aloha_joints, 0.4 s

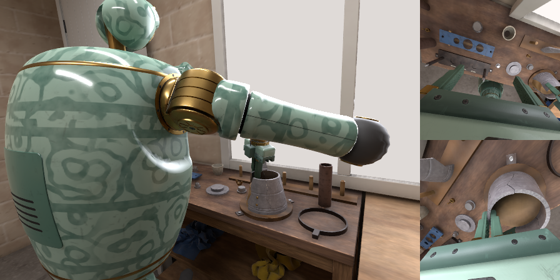R joints 65 59 -61 129 -140 105 65, 414 -216 104, 12 18 -98, -54 -81 -21, 6. L joints 127 29 -104 94 147 -107 96, 501 125 283, 0 0 -100, 0 -100 0, 110. Torso joints 277. Base. Camera -249 -481 371, 81 55 -19, 55 -83 -7
[2.211, 0.501, -1.810, 1.641, 2.570, -1.871, 1.680, 1.00, 1.126, 1.037, -1.067, 2.249, -2.435, 1.827, 1.128, 0.06, 0.277, 0.000, 0.000, 0.000]

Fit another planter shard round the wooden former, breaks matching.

[2.211, 0.501, -1.810, 1.641, 2.570, -1.871, 1.680, 1.00, 1.123, 1.039, -1.067, 2.257, -2.443, 1.822, 1.134, 0.29, 0.277, 0.000, 0.000, 0.000]
